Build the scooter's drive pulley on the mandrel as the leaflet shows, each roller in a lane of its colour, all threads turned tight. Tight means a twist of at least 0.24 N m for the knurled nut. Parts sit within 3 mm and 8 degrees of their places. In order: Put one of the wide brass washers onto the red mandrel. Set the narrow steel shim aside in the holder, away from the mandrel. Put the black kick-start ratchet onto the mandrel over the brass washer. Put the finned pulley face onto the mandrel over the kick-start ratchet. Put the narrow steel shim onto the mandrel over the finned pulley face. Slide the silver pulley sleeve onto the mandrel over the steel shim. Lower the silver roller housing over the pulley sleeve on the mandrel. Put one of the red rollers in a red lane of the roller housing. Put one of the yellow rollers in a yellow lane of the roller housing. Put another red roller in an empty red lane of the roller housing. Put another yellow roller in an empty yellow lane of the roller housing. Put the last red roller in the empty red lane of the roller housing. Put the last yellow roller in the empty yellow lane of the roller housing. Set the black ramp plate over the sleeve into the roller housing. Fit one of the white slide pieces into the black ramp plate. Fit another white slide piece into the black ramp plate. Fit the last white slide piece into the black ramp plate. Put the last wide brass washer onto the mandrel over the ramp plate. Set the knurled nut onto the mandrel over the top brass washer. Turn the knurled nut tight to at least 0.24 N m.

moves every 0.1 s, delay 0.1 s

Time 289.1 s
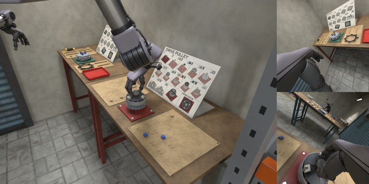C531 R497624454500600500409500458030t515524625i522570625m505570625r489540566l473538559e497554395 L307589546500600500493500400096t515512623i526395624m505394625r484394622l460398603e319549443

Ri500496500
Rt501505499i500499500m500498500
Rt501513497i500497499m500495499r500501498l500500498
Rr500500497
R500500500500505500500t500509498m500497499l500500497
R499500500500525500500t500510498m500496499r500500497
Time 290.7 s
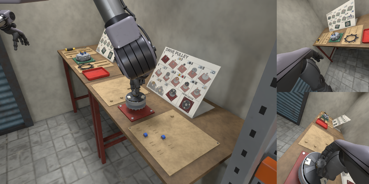C531 R497624454499600499488501599027t515527624i522568625m505568625r488542556l473539552e487547356 L307589546500600500493500400096t515512623i526395624m505394625r484394622l460398603e319549443

R500500501500558498500
R500500502500559498500
R501500502500559498500
R501500501500560498500
R501500501500560499500
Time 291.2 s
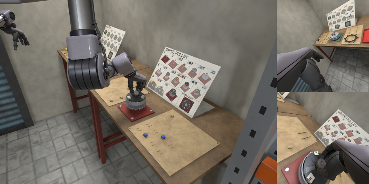C531 R497625455499600500579501562026t514527624i522567625m505568625r488543556l472540551e459557364 L307589546500600500493500400096t515512623i526395624m505394625r484394622l460398603e319549443

R501500501499560499500
R501500501499559499500
R501500500499560499500
R501500500499559499500
R501500500498559500500
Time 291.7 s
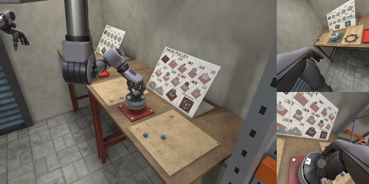C531 R497625455499600502592501462026t514526624i522567625m505568625r488543556l472540551e454562388 L307589546500600500493500400096t515512623i526395624m505394625r484394622l460398603e319549443

R501500499498555500500t502513497i500495499m500495498
R501499499498536500500t501504499i500498499m500498499
Rt500499500i500501500m500501500
R500500499499503500500
Ri500501500m500501500
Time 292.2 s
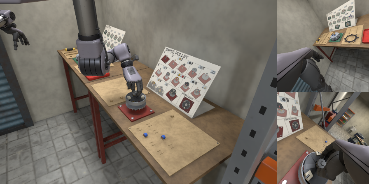C531 R497625455500600500553500415029t514524625i522568625m505569625r488543556l472540551e460563400 L307589546500600500493500400096t515512623i526395624m505394625r484394622l460398603e319549443

Rt501500500i500501500m500501500
Rt500498500i500503500m500503500
Rt501494499i501506500m500505500r500499503l500499502
Rm500504500r500497506l500499504
Rt501497500i500502500r500497506l500499505
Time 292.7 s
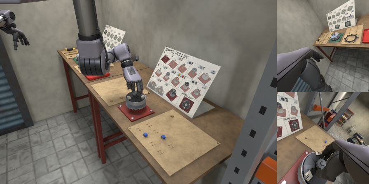C531 R497625455500600500552500415037t514521624i523573625m505573625r488543557l472539552e460563400 L307589546500600500493500400096t515512623i526395624m505394625r484394622l460398603e319549443

Rr500498506l500499505
Rr500499505l500499504
Rt500501500l500499503
Rr500500502l500500502
hold
R500500500500496500500l500500501
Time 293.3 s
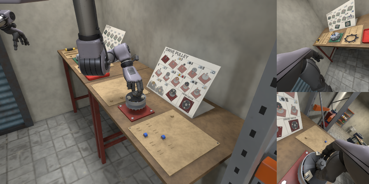C531 R497625455500600500552500415040t515520624i523573625m505574625r489540566l473538559e460563400 L307589546500600500493500400096t515512623i526395624m505394625r484394622l460398603e319549443

R500500500500476500500
R500500500500454501500
R499501499500442501500
R500500500501439500500
R499500500501438500500
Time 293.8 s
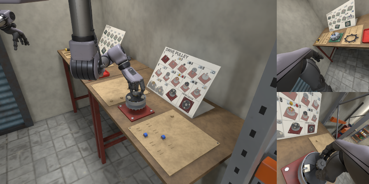C531 R497625455499600500588501452039t515520624i523573625m505574625r489540566l473538560e455563389 L307589546500600500493500400096t515512623i526395624m505394625r484394622l460398603e319549443

R499500499501439500500
R500499499501439500500
R500499500502439500500
R499499499502438500500
R499499499502439500500
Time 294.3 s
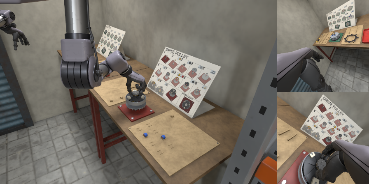C531 R497625455499600499577501563039t515520624i523573625m505574625r489540566l473538560e464555361 L307589546500600500493500400096t515512623i526395624m505394625r484394622l460398603e319549443

R500499499502440500500
R501499500501440501500
R501499500501442501500
R500499501501443501500
R500499499500443501500
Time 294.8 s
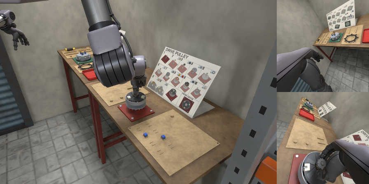C531 R497625454500600500484500599039t515520624i523573625m505574625r489540566l473538560e494545358 L307589546500600500493500400096t515512623i526395624m505394625r484394622l460398603e319549443

R500499500500443501500
R501498500500440502500
R500498501500439502500
R500498501500439502500
R500499501500438501500
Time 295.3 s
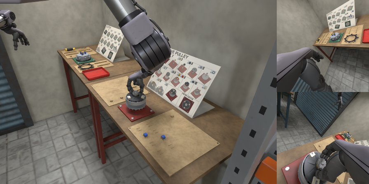C531 R497625454501600500412501548039t515520624i523573625m505574625r489540566l473538560e508543373 L308589546500600500493500400096t515512623i526395624m505394625r484394622l460398603e319549443

R500499500499439501500
R500500500499439500500i500501500
R499499501499453501500t500504500i500497500m500496500
R499499501498477500500t500505500m500495500
Ri500496500
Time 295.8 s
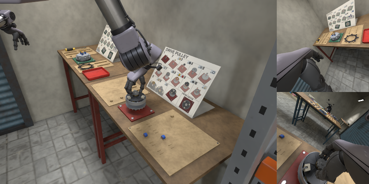C531 R497625455499600501413500451039t515520624i523573625m505573625r489540566l473538560e496554396 L307588546500600500493500400096t515512623i526395624m505394625r484394622l460398603e319549443

R500500499499499500500t500504500i500497500m500495500
Rt500504500i500497500m500495500
Rt500499500i500497500m500495500
Ri500497501m500500499
Ri500496501
Rt501509499i500499500m500496499
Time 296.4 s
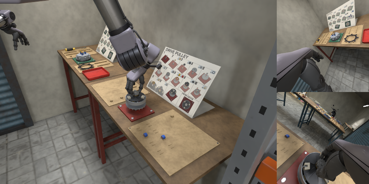C531 R497625454499600500416499446030t515523625i522568626m505568625r489540566l473538560e494555398 L307589546500600500493500400096t515512623i526395624m505394625r484394622l460398603e319549443

Rt502520495i500493497m500489497r500501498l500500498
Rt502525493i499490496m500487496r500500497
Rl500500497
R500500500500514499500i499489497m500487495r500500497
R500500500500537499500r500500497l500500498
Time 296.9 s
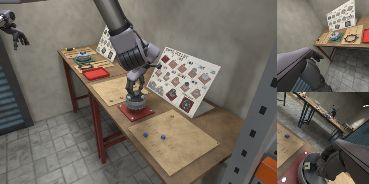C531 R497625454499600500415499447026t515526624i522567625m505567625r489540563l473538557e495555397 L307589546500600500493500400096t515512623i526395624m505394625r484394622l460398603e319549443

R500500500500553500500t502524492m500486495l500500498
R500500500500559501500t503527490i499487496m500485494r500500497l500500498
R500500500501559500500t504530489i499486496m500483493l500500498
R499500500501560500500t504531488i499485495r500501497l500501498
R499500500501560500500m500482492l500501498
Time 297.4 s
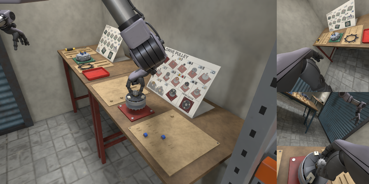C531 R497625454500600499407500536025t515527624i522567625m505567625r489540559l473538554e508544374 L307589546500600500493500400096t515512623i526395624m505394625r484394622l460398603e319549443

R500500501500561500500r500501498l500501498
R500500501501559500500
R500500501501557500500
R500500501501557499500m500483493r500501499l500501499
R500500501500556499500
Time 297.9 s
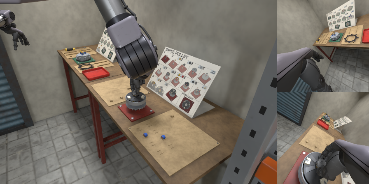C531 R497625454498600499483501599025t515527624i522567625m505566625r488541556l473539552e489547356 L307589546500600500493500400096t515512623i526395624m505394625r484394622l460398603e319549443

R500500501500557499500
R500500501500557499500
R500500501499559498500
R501500501499560499500
R501500501499554499500
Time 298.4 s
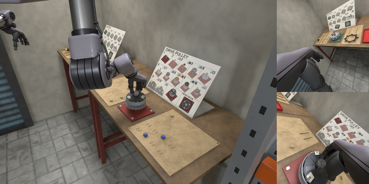C531 R497625455499600500575501566025t514526624i522566625m505566625r488542556l472540551e461556363 L307589546500600500493500400096t515512623i526395624m505394625r484394622l460398603e319549443

R501500500500541499500
R501500500499526499500
R501500499499512500500t508532488i499488497m500482493r500501500l500501500
hold
Rt511533488m500482492
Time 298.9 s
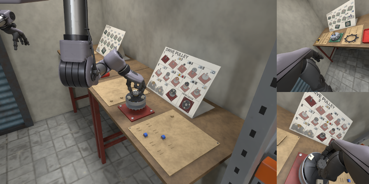C531 R497625455499600500598501521025t510526624i522565625m505567625r488543556l472540551e455559372 L307588546500600500493500400096t515512623i526395624m505394625r484394622l460398603e319549443

hold
R501500498500507500500
R501500499500522500500
R501500499499528500500
R501500499499518500500
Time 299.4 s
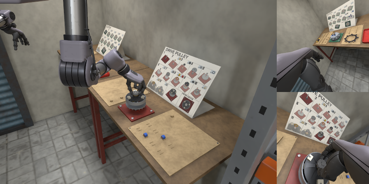C531 R497625455499600501600501503025t511526624i522565625m505567625r488543556l472540551e453561377 L307589546500600500493500400096t515512623i526395624m505394625r484394622l460398603e319549443

Rt512533487
R501500498500502500500
hold
hold
R501500499499515500500
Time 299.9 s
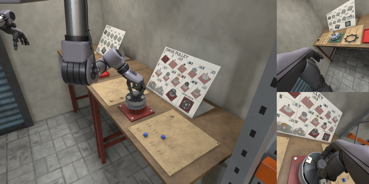C531 R497625455500600501600500493026t511526624i522565625m505567625r488543556l472540551e453561378 L307589546500600500493500400096t515512623i526395624m505394625r484394622l460398603e319549443

R501500499499526500500t513534487m500482492
R501499501500521500500
Rt514534487i499486495m500484493
R501499503500503500500
hold
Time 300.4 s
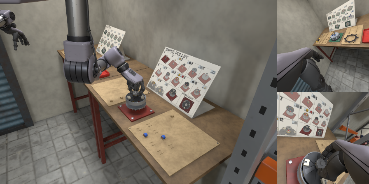C531 R497625454500600500595500469025t511526624i522567625m505564624r488543556l472540551e453562384 L307589546500600500493500400096t515512623i526395624m505394625r484394622l460398603e319549443

hold
hold
Rt515534486
hold
hold
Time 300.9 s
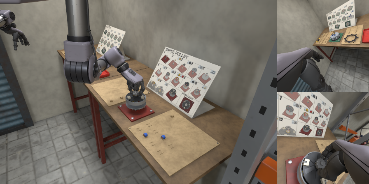C531 R497625454500600499595500469025t512526624i522567625m505564624r488543556l472540551e453562385 L307589546500600500493500400096t515512623i526395624m505394625r484394622l460398603e319549443

R502499503
hold
Rt516534486
hold
hold
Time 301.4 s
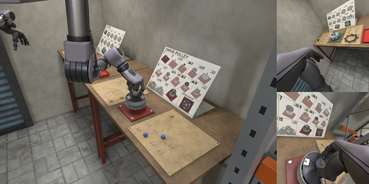C531 R497625454500600499595500469025t513526624i522567625m505564624r488543556l472540551e453562384 L307589546500600500493500400096t515512623i526395624m505394625r484394622l460398603e319549443

R502499504501498500500t507518495i499492498m500492497
R501499503501496500500t494500500i500501500m500499500
R501499503501496500500t494499500m500501500
Rt495499500i500502500
R501500502t495500499m500500499
